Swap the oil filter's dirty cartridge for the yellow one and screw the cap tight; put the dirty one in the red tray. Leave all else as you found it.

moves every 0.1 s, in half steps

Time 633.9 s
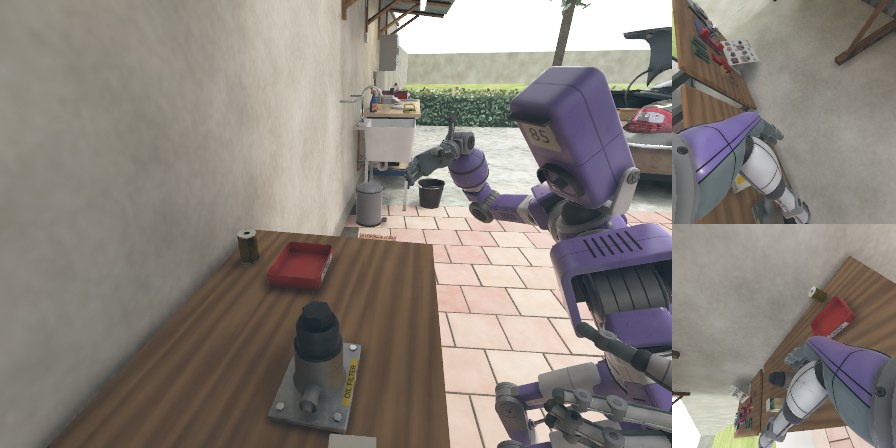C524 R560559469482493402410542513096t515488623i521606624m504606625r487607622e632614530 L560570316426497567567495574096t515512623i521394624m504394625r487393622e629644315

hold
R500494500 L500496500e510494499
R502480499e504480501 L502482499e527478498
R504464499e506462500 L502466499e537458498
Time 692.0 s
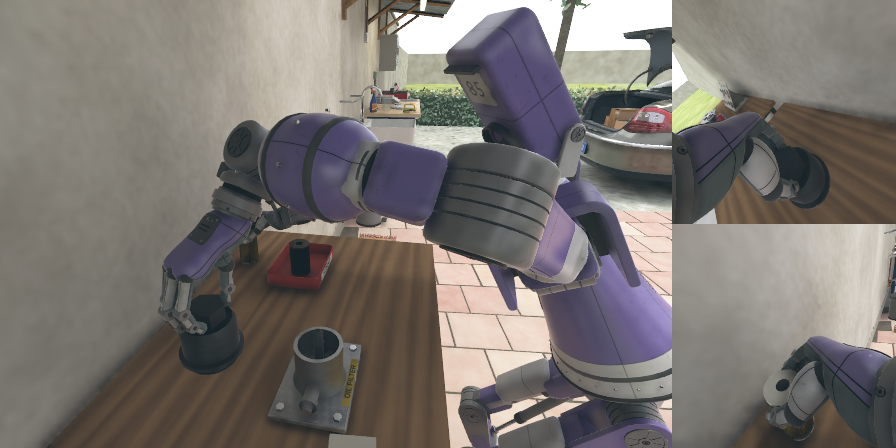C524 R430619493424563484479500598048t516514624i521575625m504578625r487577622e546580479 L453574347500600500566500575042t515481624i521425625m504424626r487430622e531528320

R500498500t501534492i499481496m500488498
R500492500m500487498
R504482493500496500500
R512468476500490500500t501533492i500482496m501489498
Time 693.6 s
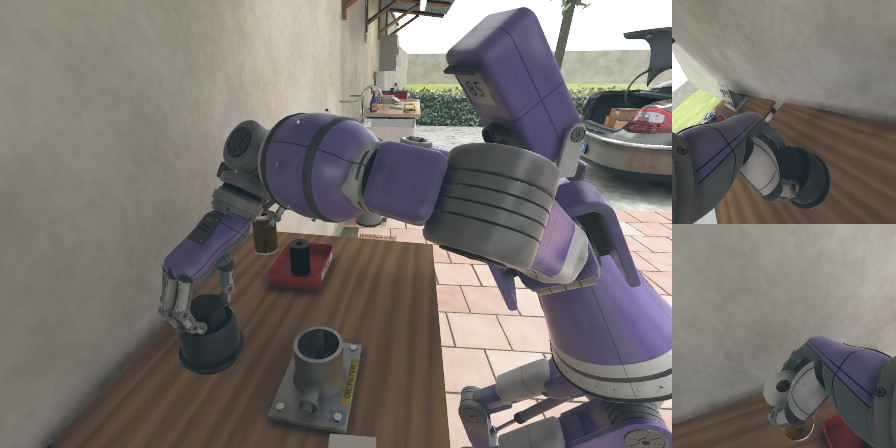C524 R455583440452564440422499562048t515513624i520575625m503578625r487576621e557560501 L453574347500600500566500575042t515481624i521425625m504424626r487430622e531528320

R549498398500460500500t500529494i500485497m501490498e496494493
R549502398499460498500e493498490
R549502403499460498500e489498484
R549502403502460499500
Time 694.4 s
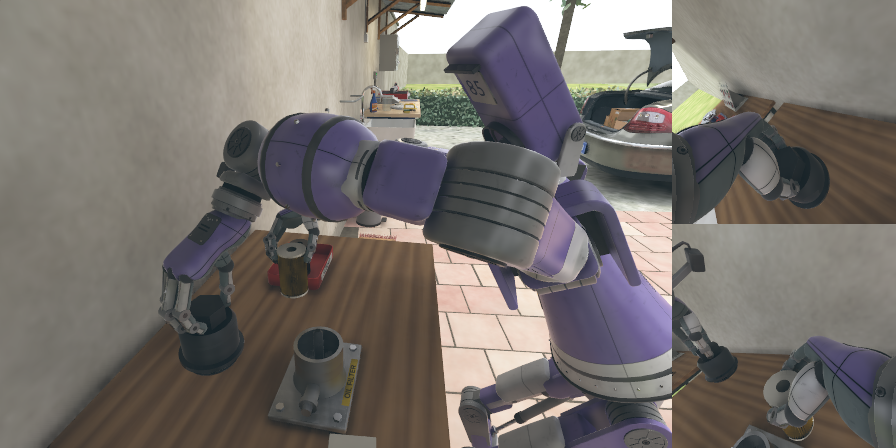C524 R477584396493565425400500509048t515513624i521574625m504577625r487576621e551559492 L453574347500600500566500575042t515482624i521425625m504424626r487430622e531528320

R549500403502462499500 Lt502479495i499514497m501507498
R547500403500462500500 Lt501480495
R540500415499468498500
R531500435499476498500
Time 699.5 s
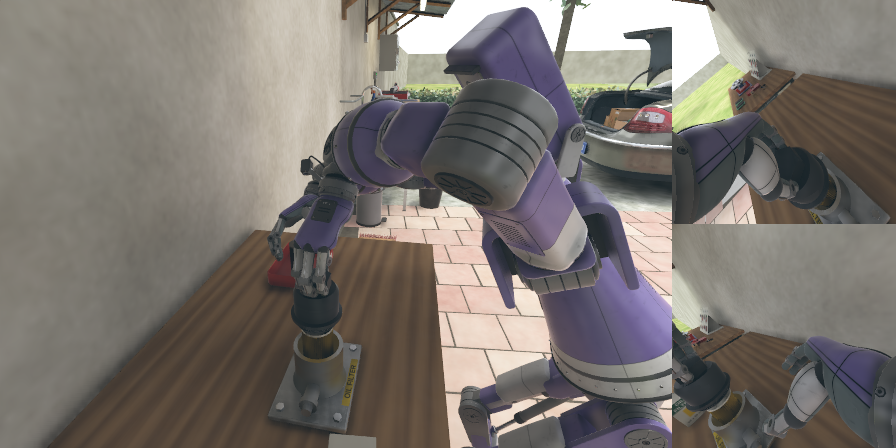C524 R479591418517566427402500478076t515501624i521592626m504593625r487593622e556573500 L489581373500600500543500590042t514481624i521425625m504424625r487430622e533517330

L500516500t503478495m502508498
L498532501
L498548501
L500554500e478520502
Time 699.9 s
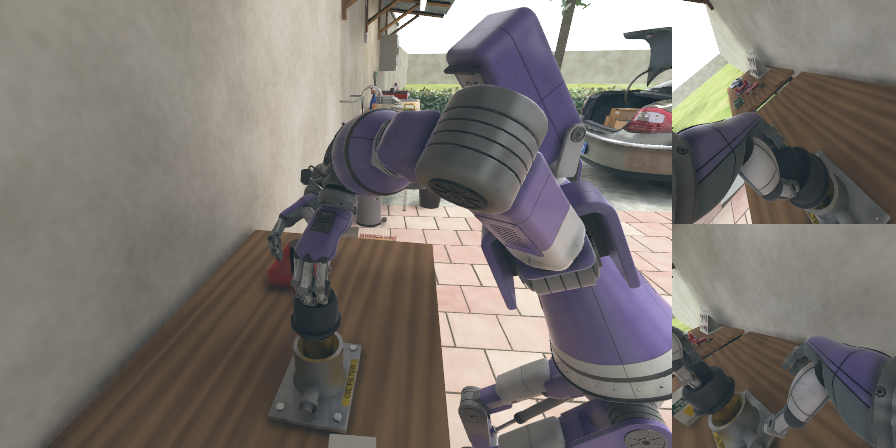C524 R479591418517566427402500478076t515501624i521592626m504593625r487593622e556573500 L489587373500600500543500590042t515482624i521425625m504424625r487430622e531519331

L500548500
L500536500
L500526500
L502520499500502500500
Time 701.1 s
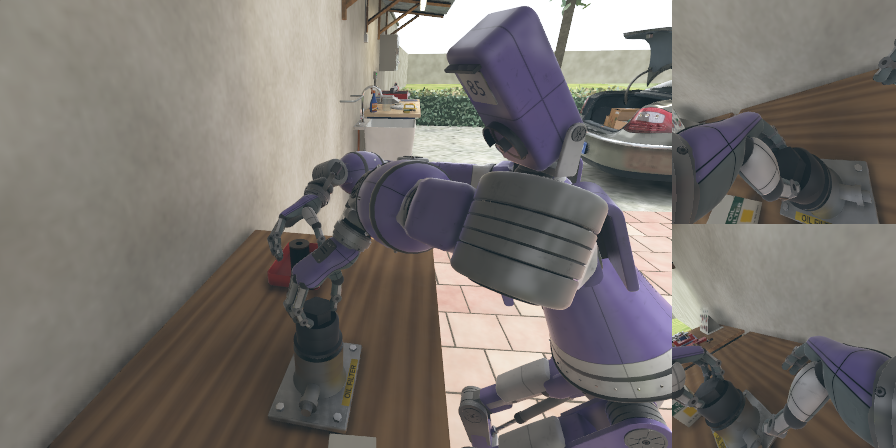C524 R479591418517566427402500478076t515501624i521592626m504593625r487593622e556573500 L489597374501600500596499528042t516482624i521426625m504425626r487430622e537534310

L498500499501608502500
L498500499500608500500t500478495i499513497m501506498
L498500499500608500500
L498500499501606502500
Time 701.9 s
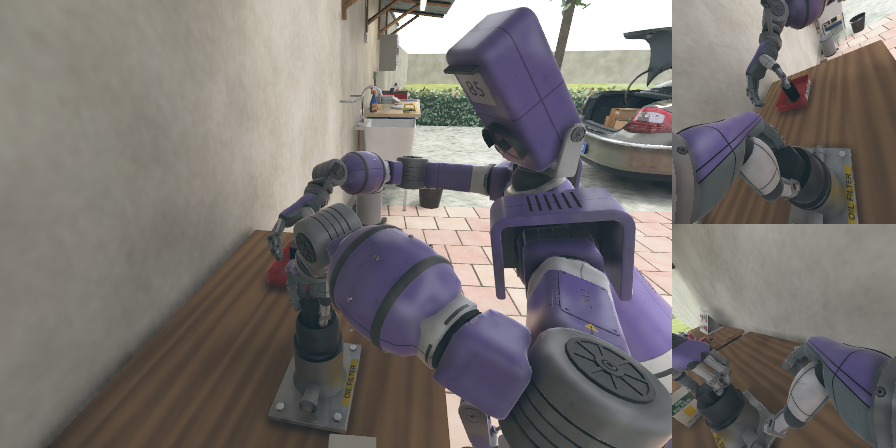C524 R479591418517566427402500478076t515501624i521592626m504593625r487593622e556573500 L489597373500600500530500405042t516481624i521424625m504424625r487430622e543559297

L499500498500604500500t499476494i499517496m501508498
L498500501502608499500
R500502500 L498500501502608499500t499478494m501509498
L500500500500606500500
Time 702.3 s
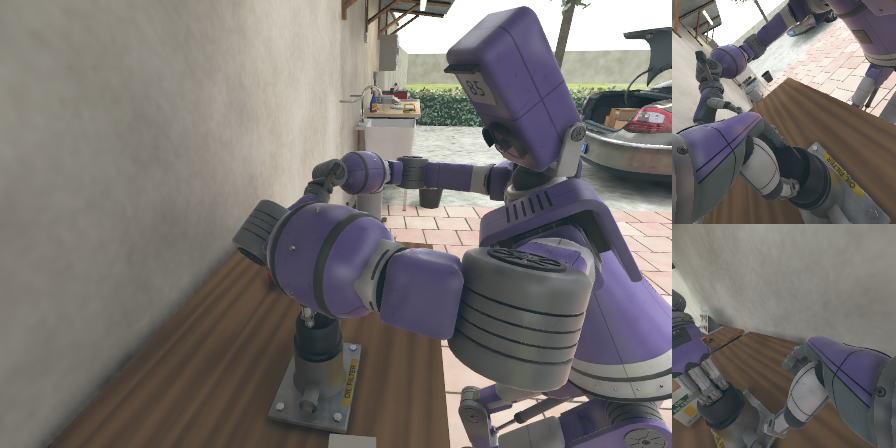C524 R479591418517566427402500478076t515501624i521592626m504593625r487593622e556573500 L489597373500600500455500410042t515480624i521424625m504423625r487430622e532545309

L500500500500606500500
L500500500500608500500
L500500500500606500500t502478495i499517497
L500500500498608501500
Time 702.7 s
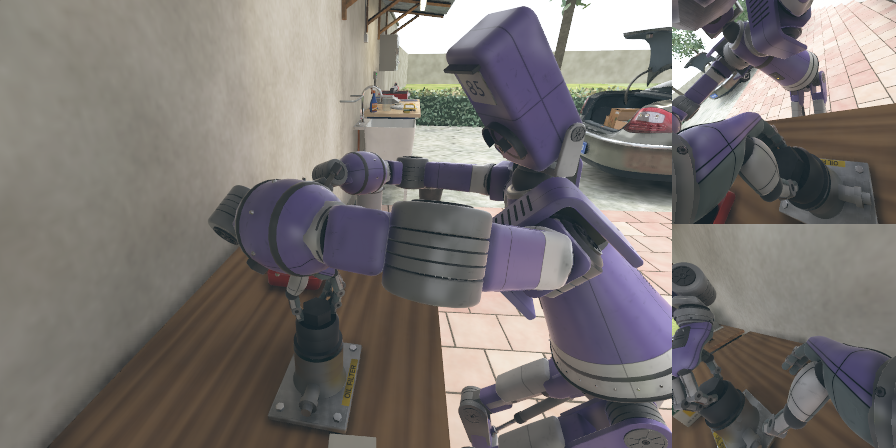C524 R479591418517566427402500478076t515501624i521592626m504593625r487593622e556573500 L489597373500600501405500468042t513481624i521425625m504424625r487430622e520540325

L500500500498604501500
L499500498498606501500
L499500498500606500500
L499500498500602500500i499515497
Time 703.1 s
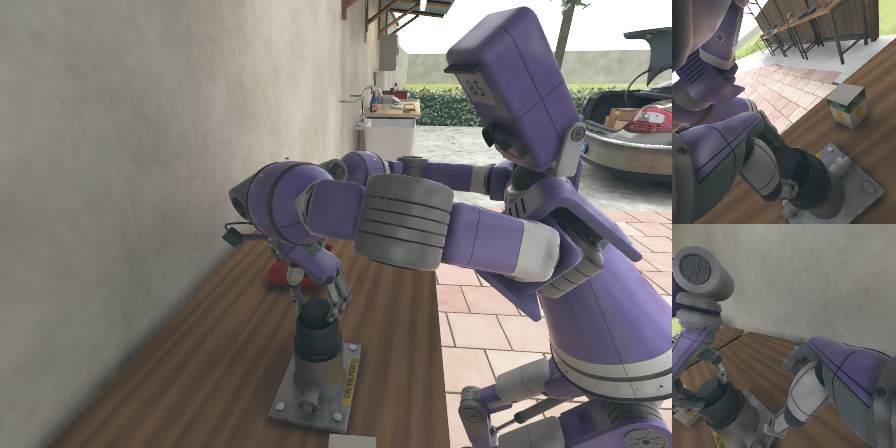C524 R479591418517566427402500478076t515501624i521592626m504593625r487593622e556573500 L489597374500600500410500544042t513481624i521425625m504424625r487430622e515538336

L499500498500588500500t503478496i499514497m501508499
L499500498500570500500
L499500498500540500500
L499500496501514502500t503479495i499513497m501507498
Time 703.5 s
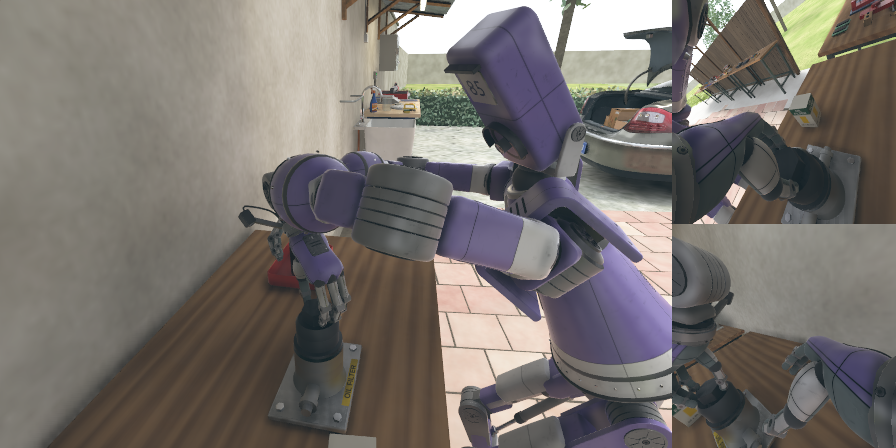C524 R479591418517566427402500478076t515501624i521592626m504593625r487593622e556573500 L489597374500600500443500582042t514482624i521425625m504425626r487430622e515536337

L499500496501502502500m501506498
Lt503480496i499512497
Lt502484497i499510498m501505499
Lt501494500i500504500m500502500
Lt500501500i500499500m500499500
L498500499t500501500i500499500r500498500
Lt500501500i500498500m501498500r500497500
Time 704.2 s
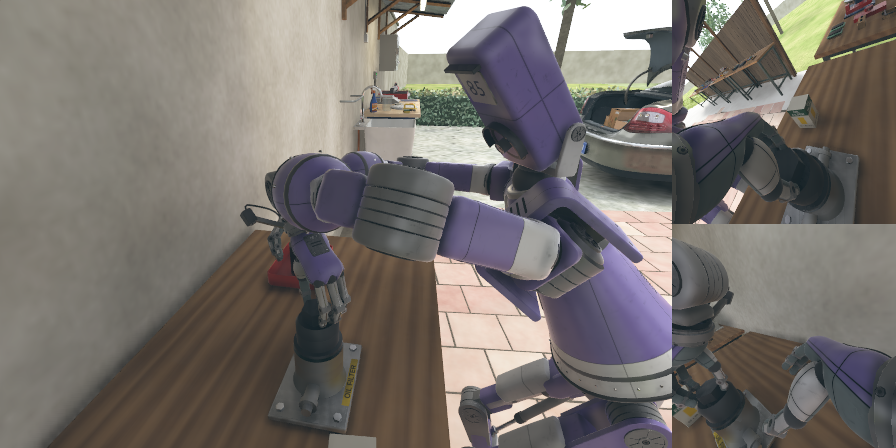C524 R479591418517566427402500478076t515501624i521592626m504593625r487593622e556573500 L489597373500600500444500583046t513485624i521424625m503423626r487429622e516536337

Lt501501500i500498500m501498500r500497500
Lt501504500i500495500m500495500r500494500
Lt501508500i500493500m500492500r500488500
Lt501506500i500494500m500493499
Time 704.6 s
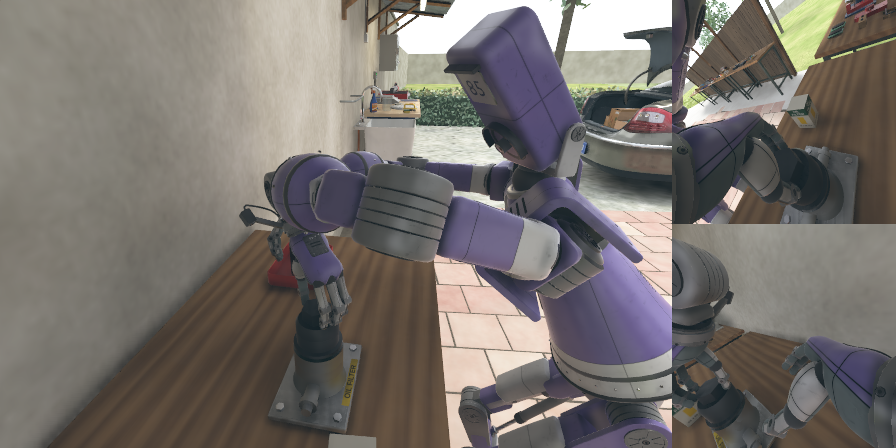C524 R479591418517566427402500478076t515501624i521592626m504593625r487593622e556573500 L488597373500600500444500583058t514490625i521418625m504416626r487419622e515536337

Lt501503500m500497500
L500500500500496500500t501500500
L500500500500478500500m500501500
L502500499500452500500t500499500
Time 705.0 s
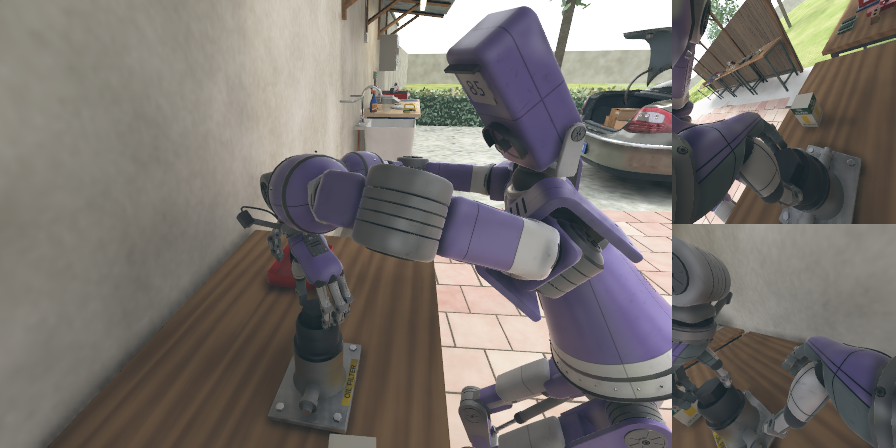C524 R479591418517566427402500478076t515501624i521592626m504593625r487593622e556573500 L489597373500600500435500576061t515491625i521416625m504415625r487416622e515536337

L500500500500424500500
L500500500502402499500
L500502500502394499500
L499500498500394500500
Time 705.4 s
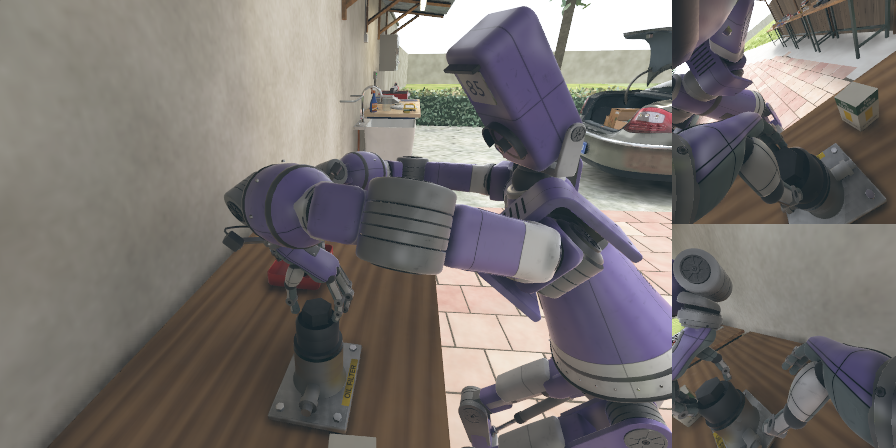C524 R479591418517566427402500478076t515501624i521592626m504593625r487593622e556573500 L489597373500600500401500515060t515491625i521416625m504415625r487416622e516538334

L499500498500394500500
L500500500500392500500
L502500499502390499500
L502500499502392499500
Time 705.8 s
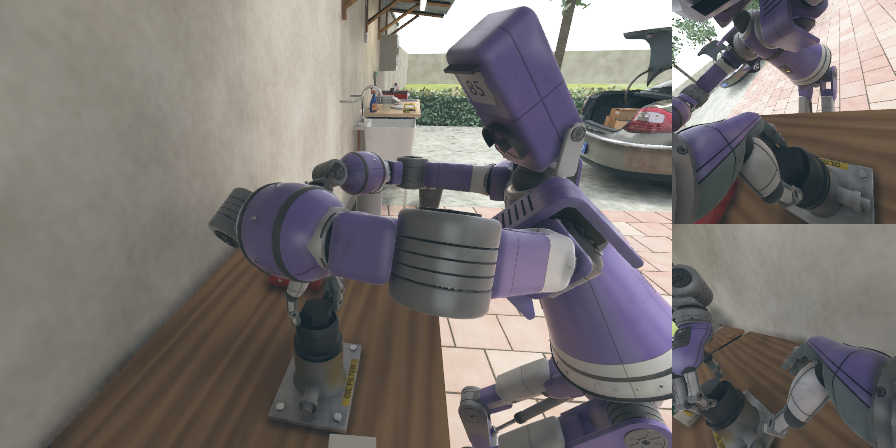C524 R479591418517566427402500478076t515501624i521592626m504593625r487593622e556573500 L488597373500600500420500440060t515491625i521416625m504415625r487416622e522541321

L502500499500392500500
L500500500500394500500
L500498500500390500500
L502500499500390500500
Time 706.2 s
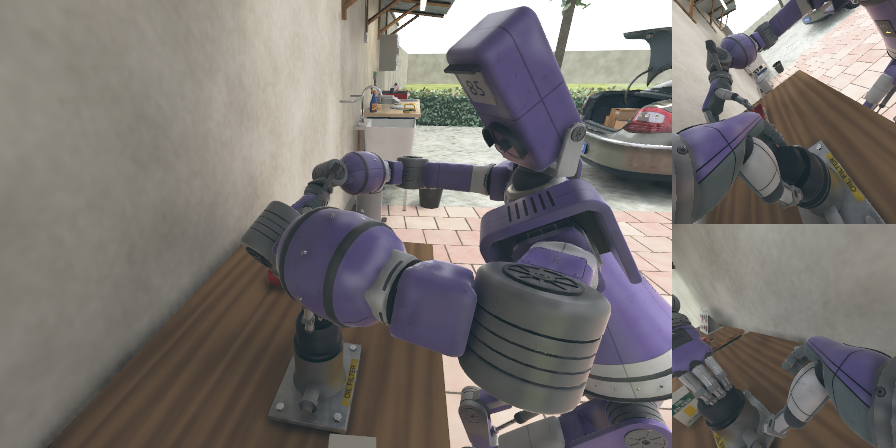C524 R479591418517566427402500478076t515501624i521592626m504593625r487593622e556573500 L488597373500600499487499401060t515491625i521416625m504415625r487416622e536548304

L502500499502392499500
L501500502502396499500
L499500502500398500500
L498500501500396500500
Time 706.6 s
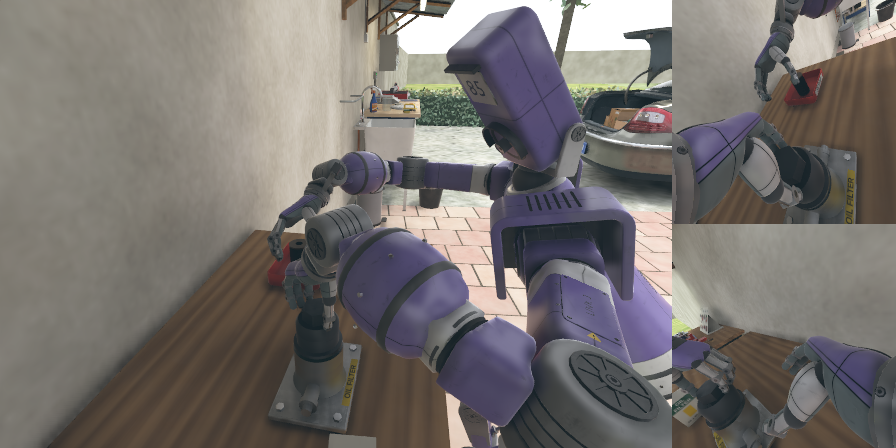C524 R479591418517566427402500478076t515501624i521592626m504593625r487593622e556573500 L489598373500600499559499419060t515491625i521416625m504415625r487415622e545564295

L499498498500394500500
L499498498500394500500
L498500501501396502500e478404525
L498500501501392502500e464376548
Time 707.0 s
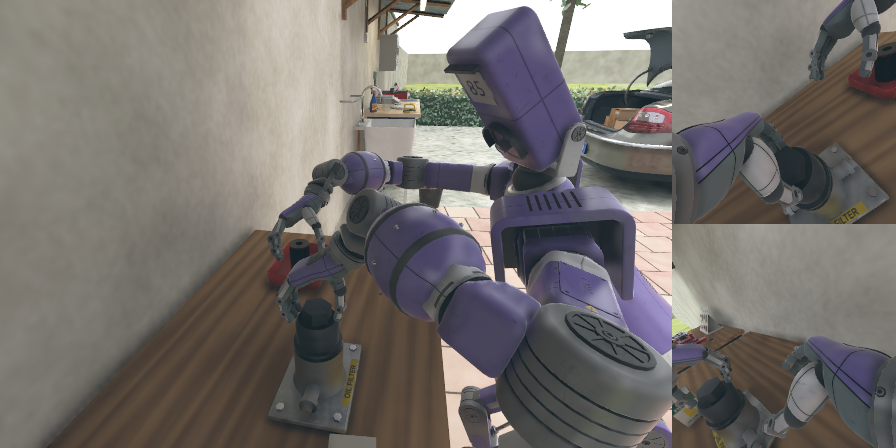C524 R479591418517566427402500478076t515501624i521592626m504593625r487593622e556573500 L489597373500600500598500482060t515491625i521416625m504415625r487415622e543555297

L499500502500390500500
L499500502502390499500
L498498501500388500500
L500500500500392500500
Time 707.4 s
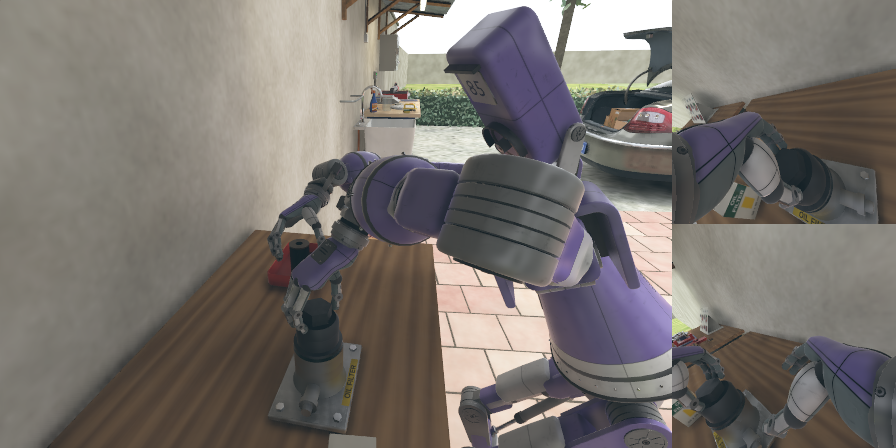C524 R479591418517566427402500478076t515501624i521592626m504593625r487593622e556573500 L489597373501600500581500559060t515491625i521416625m504415625r487415622e533529316

L501500502501404502500
L500500500501424502500
L500498500500448500500
hold
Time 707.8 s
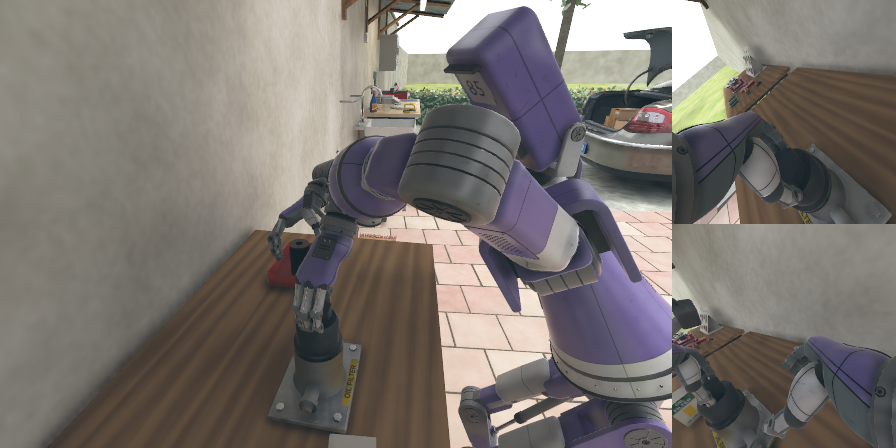C524 R479591418517566427402500478076t515501624i521592626m504593625r487593622e556573500 L489597373500600500544500590060t515491625i521416625m504415625r487415622e527522332

hold
Li500501500m500501500
Lt500494500i500506500m500506500r500506500
L498500501500500500500t500489500i500512500m500512500r500512500
Lt500488500i500511500m500512500
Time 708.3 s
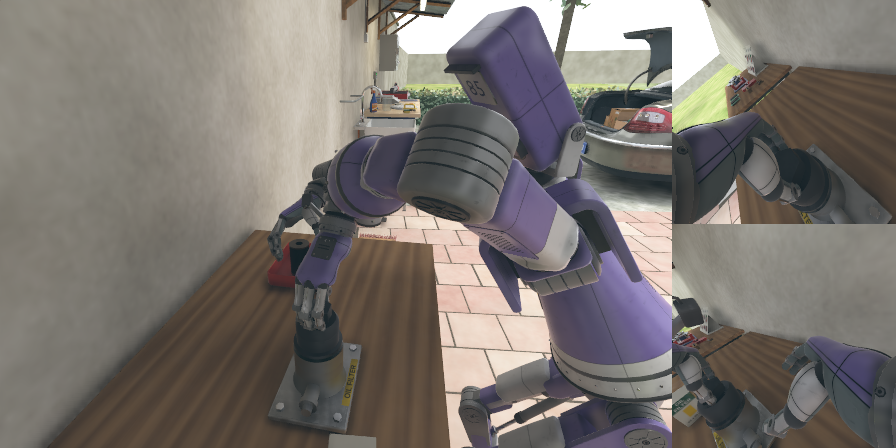C524 R479591418517566427402500478076t515501624i521592626m504593625r487593622e556573500 L489597373500600500544500590047t515486625i521424625m504424625r487424622e527522332

Lt500497500i500501500m500499500r500504499
Lt501487498i500503499m500499499
Lt502474494i500510498m500503498
Lt503469492i500514497m500507498
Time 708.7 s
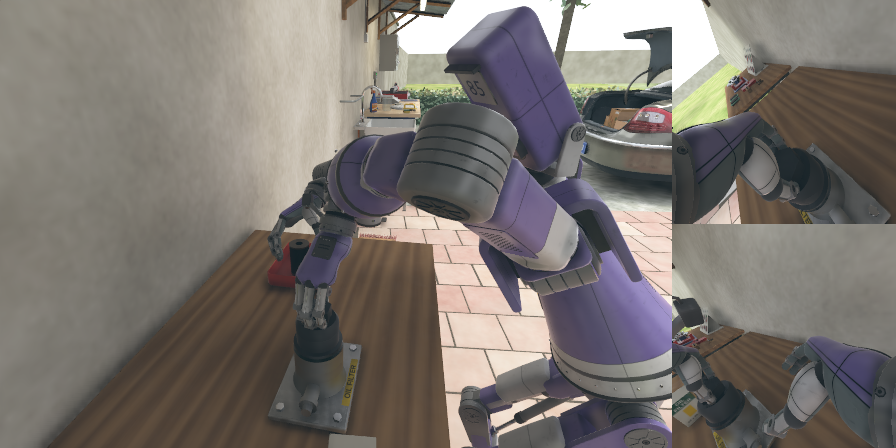C524 R479591418517566427402500478076t515501624i521592626m504593625r487593622e556573500 L489597374500600500544500590043t514483624i521425625m504423625r487425621e527522332

hold
L499500496500516500500t504467491i499519496m501512498r500505500e503510482
L499500496500540500500t504469491m501511498
L497500497500568500500t503470492i499518496m501510498
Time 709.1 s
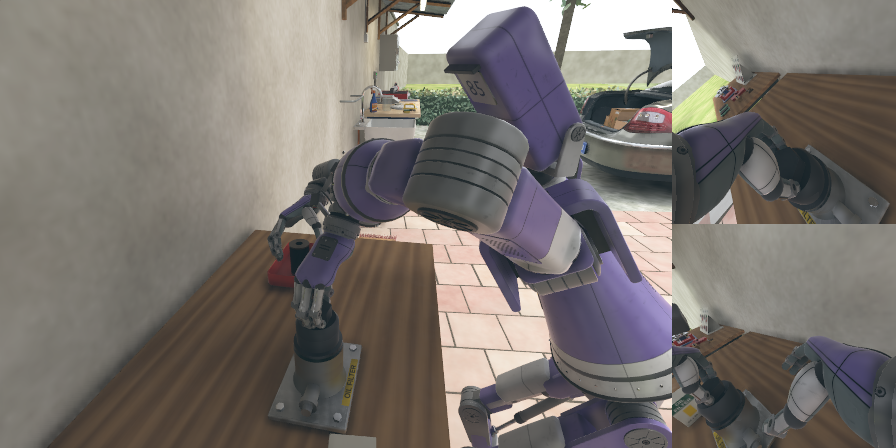C524 R479591418517566427402500478076t515501624i521592626m504593625r487593622e556573500 L489597374500600500560500580042t516483624i521426625m504425625r487430621e528523329

L497502497501592502500t502472492i499516496m501508498
L497502497502604501500t501474494i499514497m501507499
L498502499500612500500t500476495i500512498m501506499
L498502499500612500500t499478495i500511498m501505499
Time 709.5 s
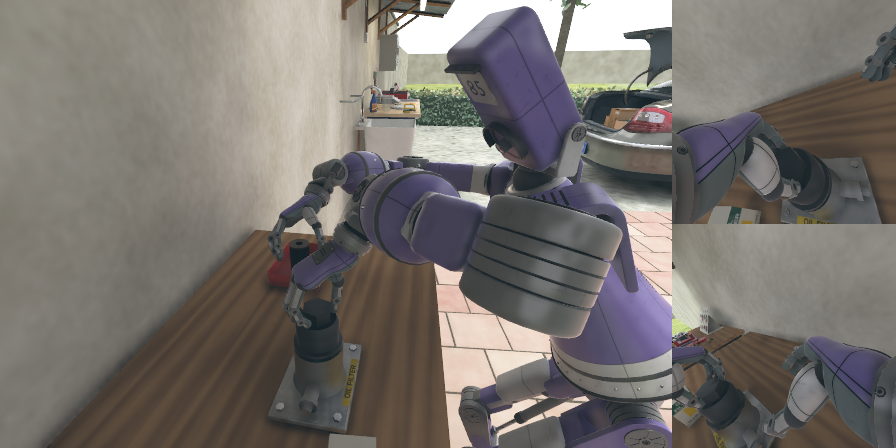C524 R479591418517566427402500478076t515501624i521592626m504593625r487593622e556573500 L489597374501600500599499517042t517483625i521426625m504425625r487430621e536535309

L498502499500612500500t498479496
L499502498501608502500t498481496i499510498m500504499
L498502499501608502500
L498502499500604500500m500505499
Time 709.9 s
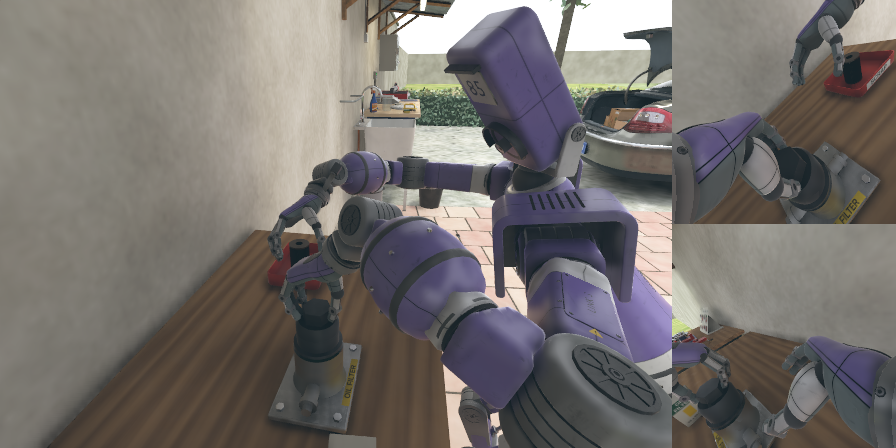C524 R479591418517566427402500478076t515501624i521592626m504593625r487593622e556573500 L489597374500600500582500443042t517483624i521426625m504425625r487430621e545562296

L498502499500606500500t498479496i499512498m501506499
L498502499500606500500t498479495i499513497
L499502498500606500500t497478495m501506498e480440516
L499502496500604500500m501507498
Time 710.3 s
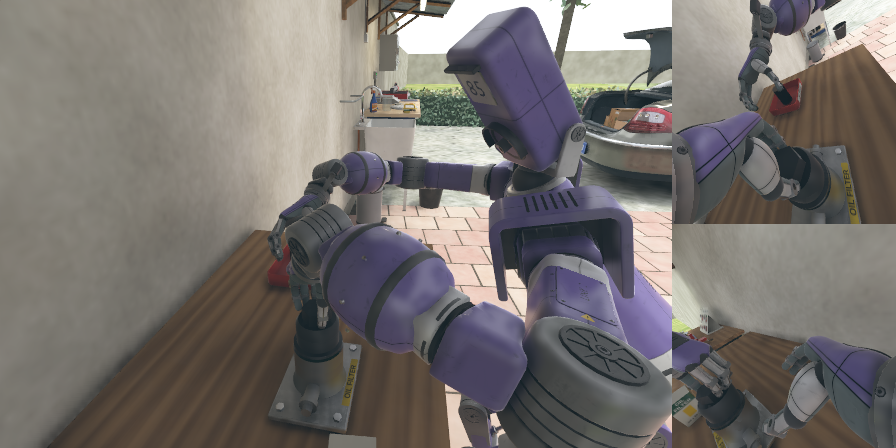C524 R479591418517566427402500478076t515501624i521592626m504593625r487593622e556573500 L489598373500600499520499402042t515481624i521425625m504424625r487430621e543559297

L498502499502606499500i499515497
L498502499502610499500t499478495i499516497m501509498
L498500499500610500500i499517497m501510498
L498500501500612500500
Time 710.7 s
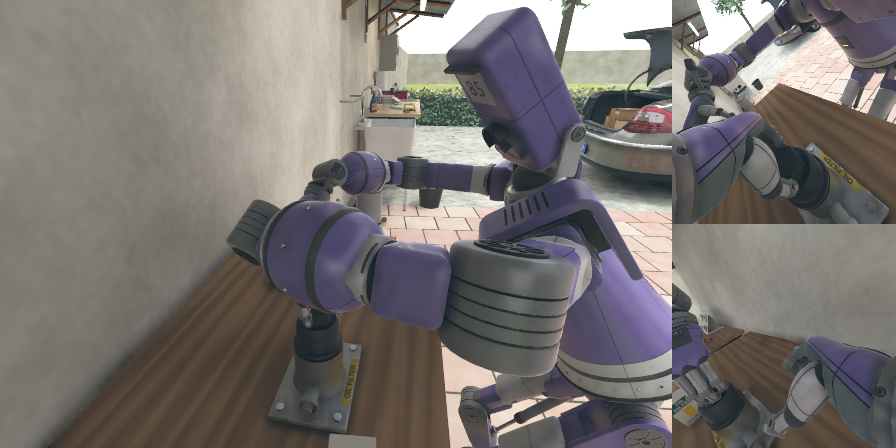C524 R479591418517566427402500478076t515501624i521592626m504593625r487593622e556573500 L489598373500600500445500417042t514481624i521424625m504423625r487430621e532545309

L498502501500612500500
L498502501500610500500
L498502501500610500500
L498502501499610502500t501479496i500516497m501509498
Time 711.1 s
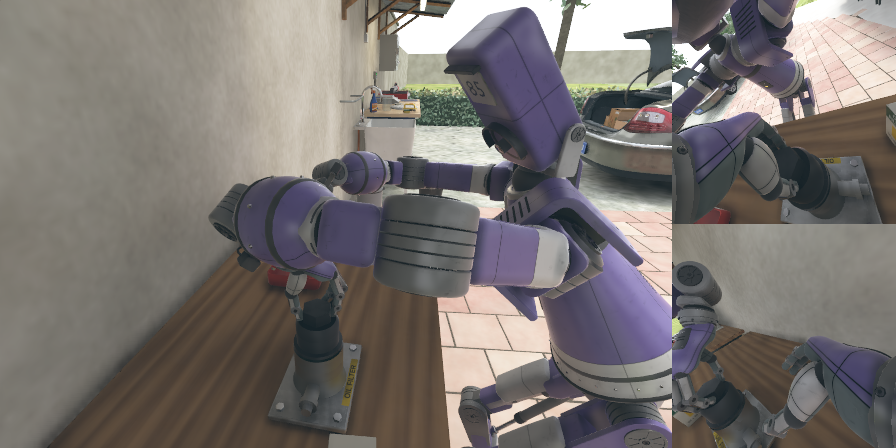C524 R479591418517566427402500478076t515501624i521592626m504593625r487593622e556573500 L489598373500600501402501482042t514481624i521425625m504423625r487430621e519540326

L500502500499608502500
L499502498498610501500
L498502499498608501500t501480495i499514497
L498502499500604500500t501481496i499512497m501507498
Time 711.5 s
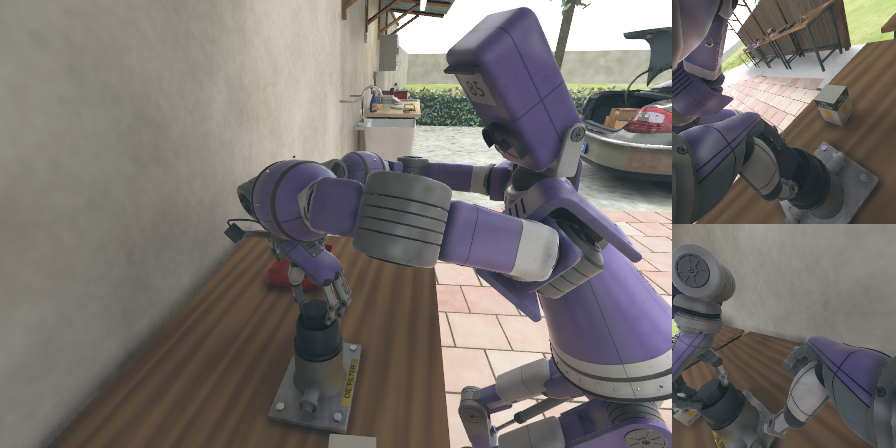C524 R479591418517566427402500478076t515501624i521592626m504593625r487593622e556573500 L489598374500600500419500558042t513482624i522426625m504424625r487430621e515538336

L499502498500584500500t502482496
L499500498501558502500t503480496
L498500499501530502500t503478495i499512497m500507498
Lt503476495i499513497m500508498
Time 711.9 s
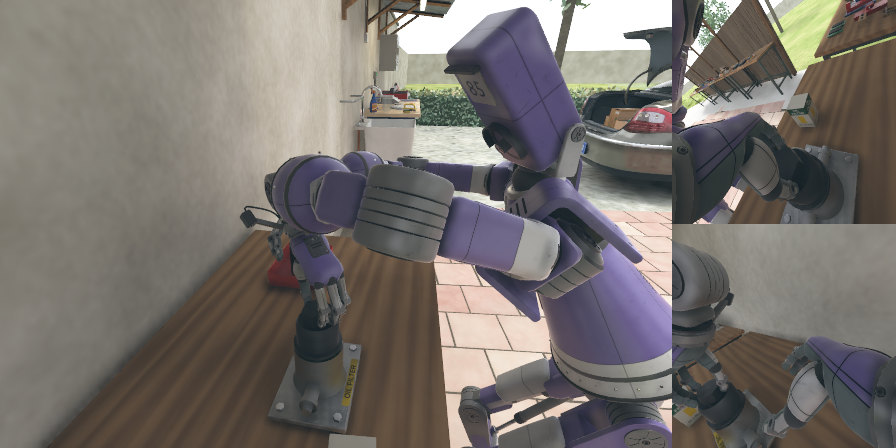C524 R479591418517566427402500478076t515501624i521592626m504593625r487593622e556573500 L489598374500600500444500583042t513482624i521426625m504424625r487430621e516536337

hold
L499500498500498500500
Lt502485498i499508499m501505499
Lt500498500i500501500m500501500
Lt500501500i500499500m500499500r500499500
Lt500501500i500499500m500498500r500498500
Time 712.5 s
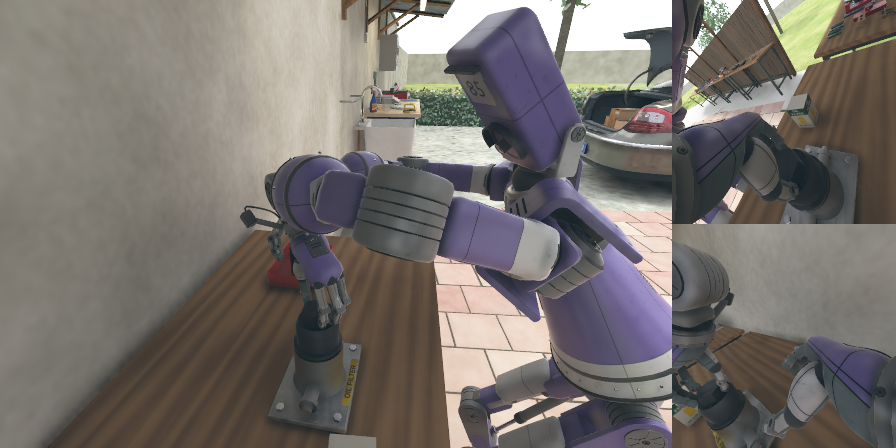C524 R479591418517566427402500478076t515501624i521592626m504593625r487593622e556573500 L489598373500600500444500583045t512485624i521425625m503423625r487430621e516536337

Lt500501500i500498500m500498500r500497500
Lt501502500i500497500m500497500r500497500
Lt501507500i500493500m500492500r500489500
Lt502507500i500493500m501493500r500488500
Lt502504500m501496500
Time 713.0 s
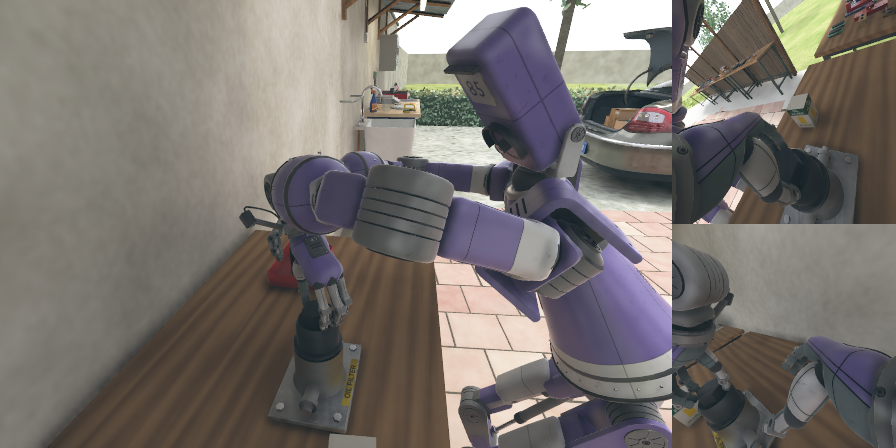C524 R479591418517566427402500478076t515501624i521592626m504593625r487593622e556573500 L489598373500600500444500583058t513490624i521418625m503416625r487419621e516536337

hold
L501500502500490500500i500499500
L500500500500468500500
L500500500500442500500
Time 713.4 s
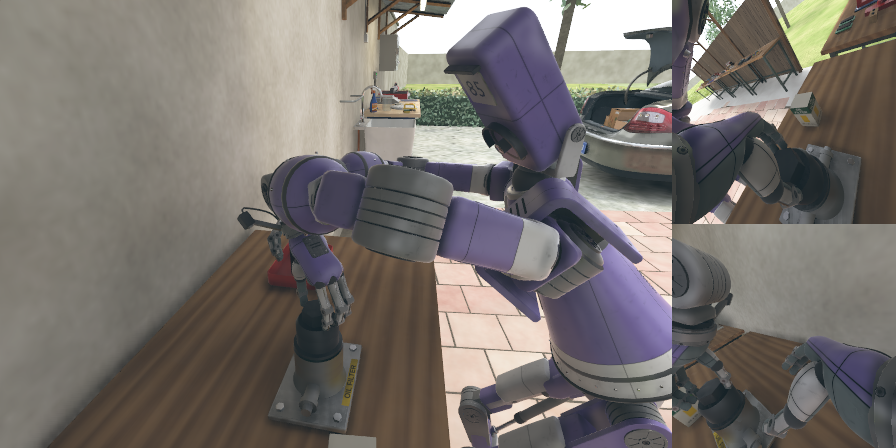C524 R479591418517566427402500478076t515501624i521592626m504593625r487593622e556573500 L489598373500600500436500577061t515491624i521416625m504415625r487416621e515536337

L500502500500414500500
L500502500502400499500
L499500498502390499500
L499498498500390500500
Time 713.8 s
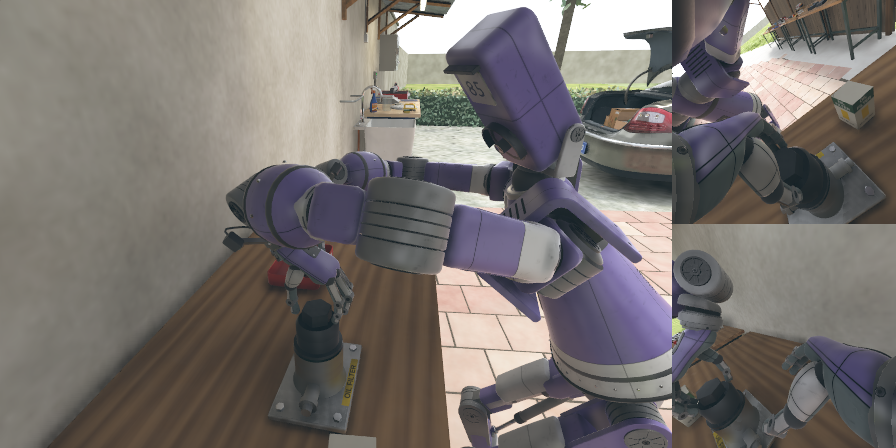C524 R479591418517566427402500478076t515501624i521592626m504593625r487593622e556573500 L488598373499600500402499518061t515491624i521416625m504415625r487416621e516539333

L500500500499392498500
L500500500502392499500
L500500500502392499500
L502500499500392500500
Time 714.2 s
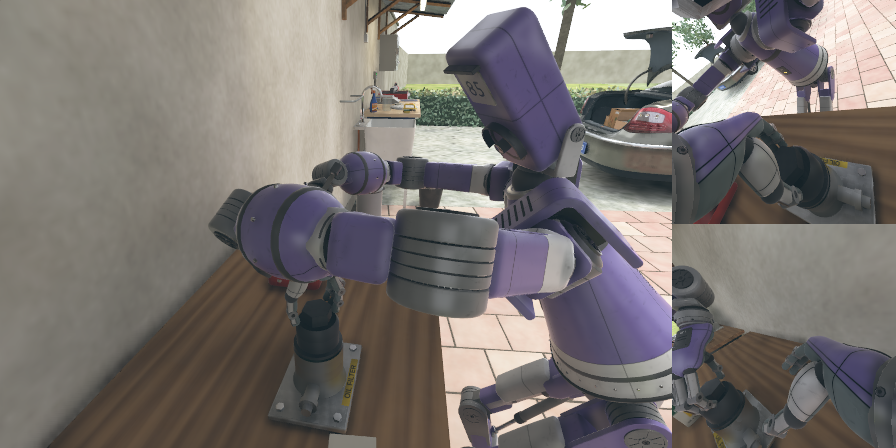C524 R479591418517566427402500478076t515501624i521592626m504593625r487593622e556573500 L488598374500600500418500442061t515491624i521416625m504415625r487415621e523542319

L502500499500392500500
L502500499500390500500
L502500499502392499500
L500500500502394499500
